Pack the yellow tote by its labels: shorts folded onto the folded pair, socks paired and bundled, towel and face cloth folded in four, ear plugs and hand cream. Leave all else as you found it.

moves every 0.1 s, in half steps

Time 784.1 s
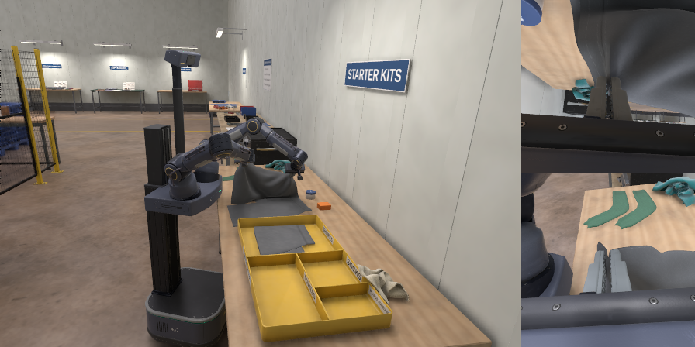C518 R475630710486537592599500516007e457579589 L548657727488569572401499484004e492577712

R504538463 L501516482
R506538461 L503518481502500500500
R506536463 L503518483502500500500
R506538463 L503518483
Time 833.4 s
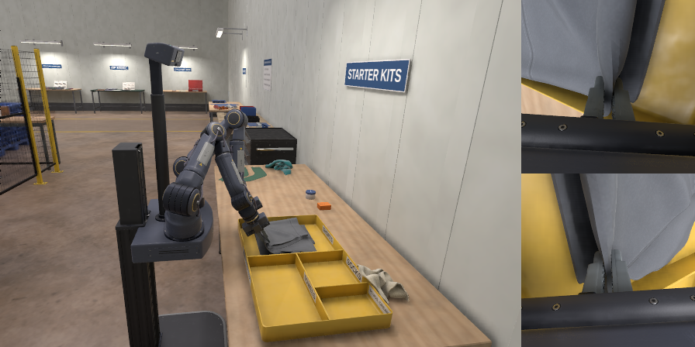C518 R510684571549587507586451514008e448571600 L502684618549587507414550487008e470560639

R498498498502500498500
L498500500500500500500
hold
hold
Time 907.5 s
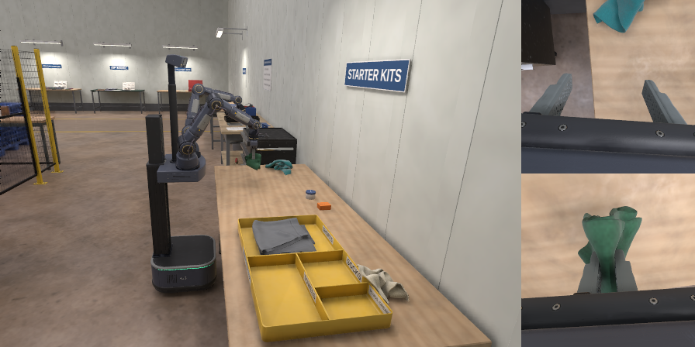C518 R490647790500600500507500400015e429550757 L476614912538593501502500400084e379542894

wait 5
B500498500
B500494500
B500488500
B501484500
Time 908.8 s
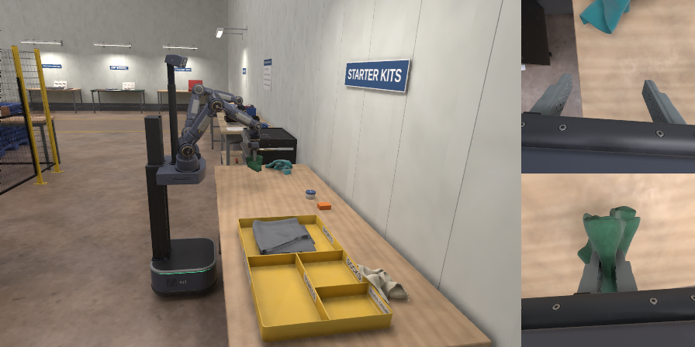C518 R492647777500600500507500400015e432550743 L478614899538593501502500400084e382542881

B501461500
B502458500
B502454500
B502450500
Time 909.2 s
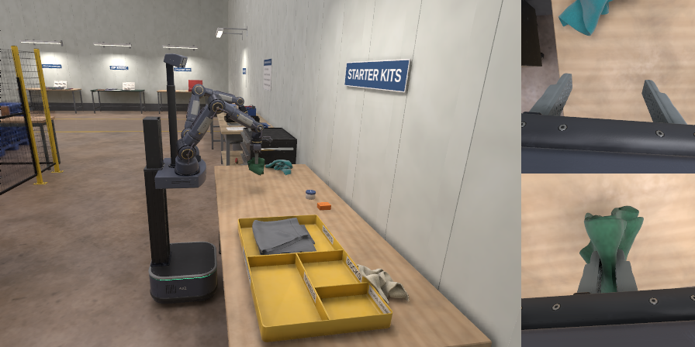C518 R496647759500600500507500400015e435550725 L482614881538593501502500400084e385542863

B502447500
B502444500
B502441500
B502437500
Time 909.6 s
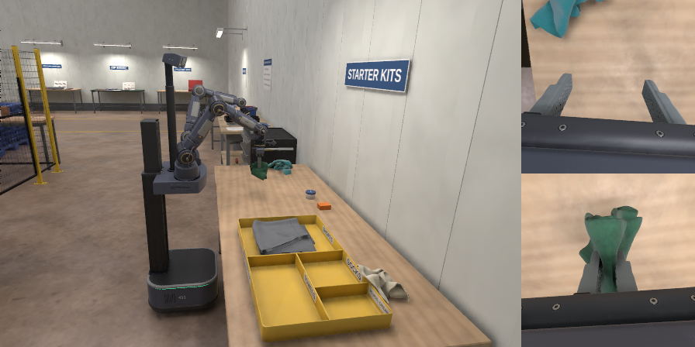C518 R500647735500600500507500400015e440550701 L486614856538593501502500400084e390542839

B502435500
B502434500
B502432500
B502430500
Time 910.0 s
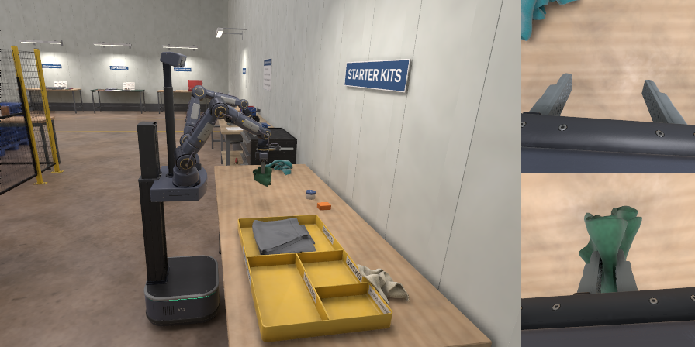C518 R505647706500600500507500400015e445550672 L492614827538593501502500400084e395542810

B503427500
B503426500
R499500496 B503426500
B502426500
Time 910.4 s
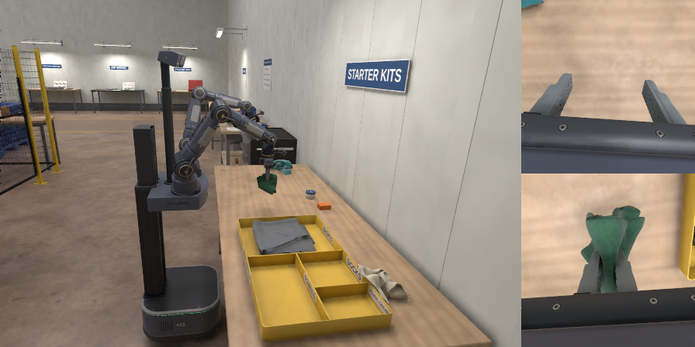C518 R512647674500600500507500400015e451550640 L498614795537593501502500400084e401542778

B502427500
B503426500
B503427500
B502426500
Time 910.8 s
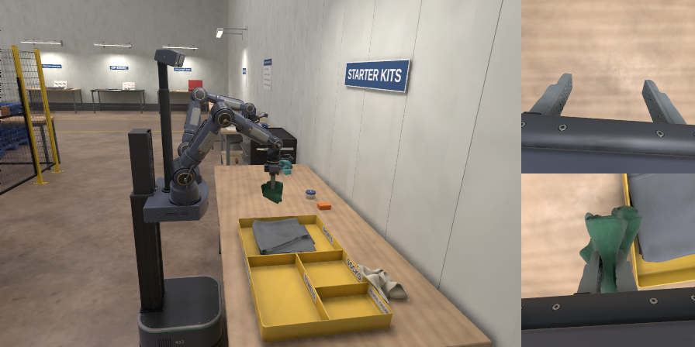C518 R518647642500600500507500400015e457550608 L504614764537593501502500400084e407542746

B502428500
B503429500
B503433500
B502434500
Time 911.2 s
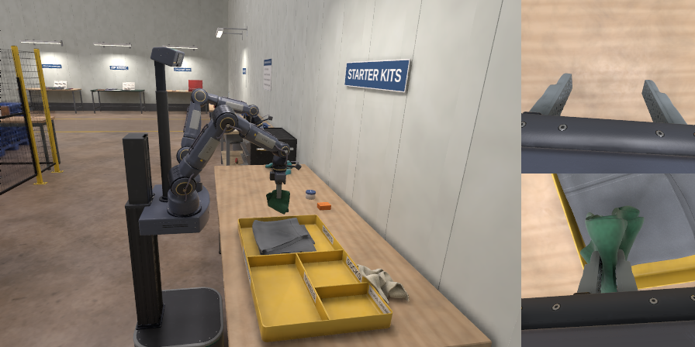C518 R524647611500600500507500400015e463550578 L510614733537593501502500400084e413542715

B502435500
B502437500
B502439500
B502445500
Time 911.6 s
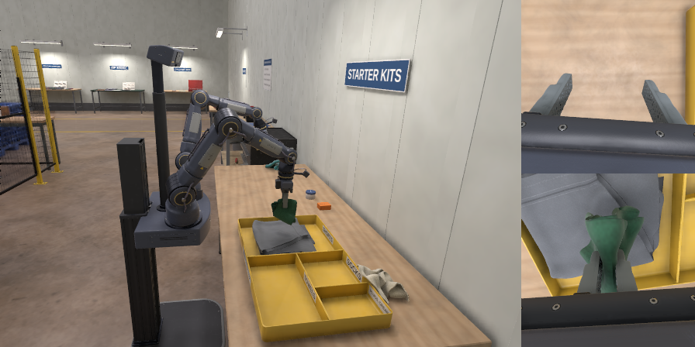C518 R529647583500600500507500400015e468550550 L515614705538593501502500400084e418542688

B502446500
B502450500
B502454500
B501457500
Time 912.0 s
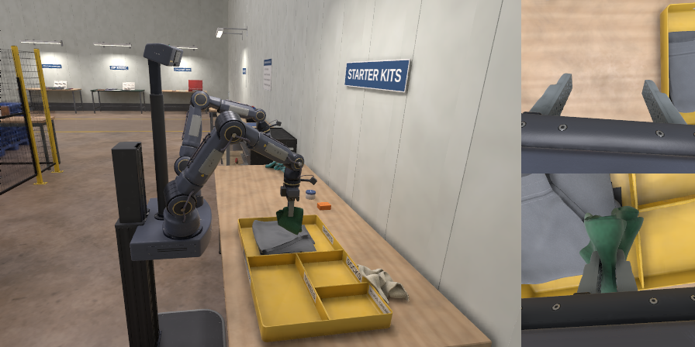C518 R533647562500600500507500400015e473550529 L519614683537593501502500400084e422542666

B501462500
B501466500
B501470500
B501474500
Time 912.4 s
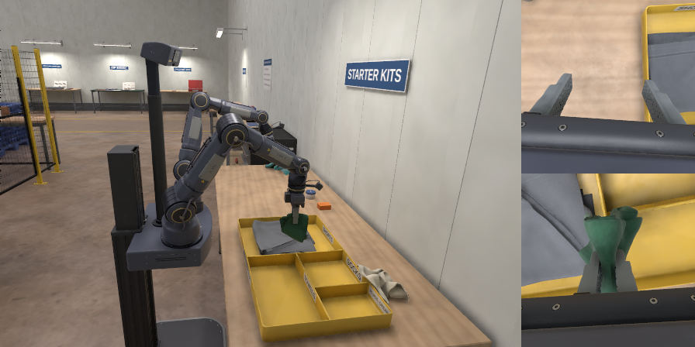C518 R536647547500600500507500400015e475550513 L522614668537593501502500400084e425542651

B501480500
B501484500
B500488500
B500493500
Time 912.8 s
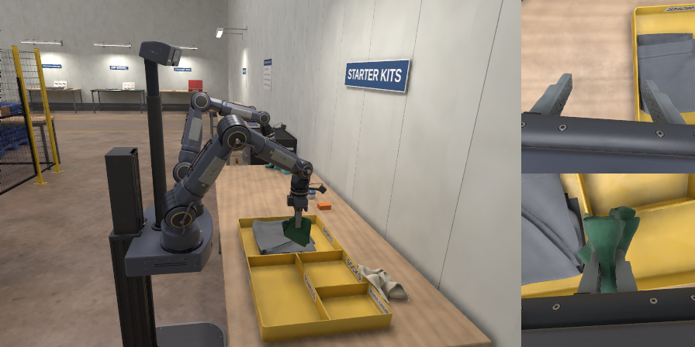C518 R537647539500600500507500400015e477550506 L524614661537593501502500400084e427542643

hold
hold
hold
hold
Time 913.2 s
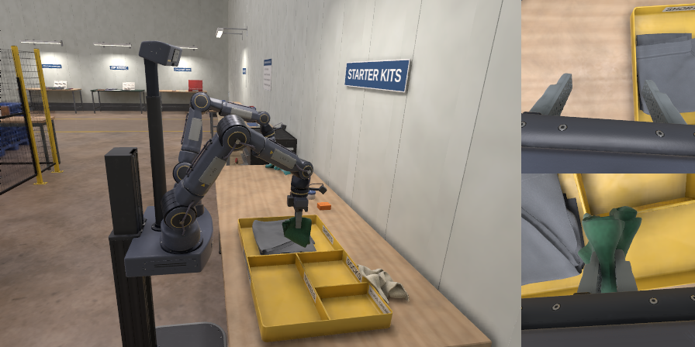C518 R537647539500600500507500400015e477550505 L524614660537593501502500400084e427542643

hold
hold
hold
R508498501
R520500501500498500500
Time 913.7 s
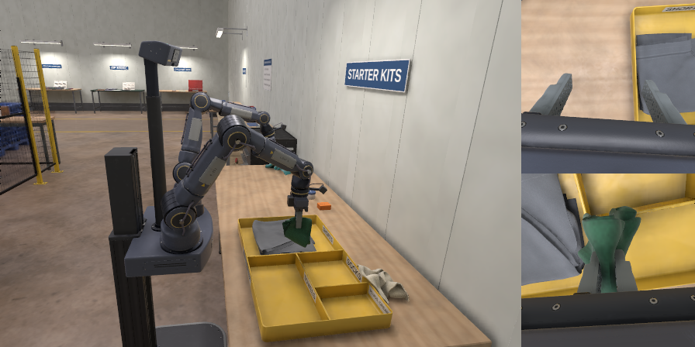C518 R537647539500600500507500400015e478551505 L524614660538593501502500400084e427542643

R537502502500496500500
R551506504500496500500
R555510503500494500500
R553512504500494498500
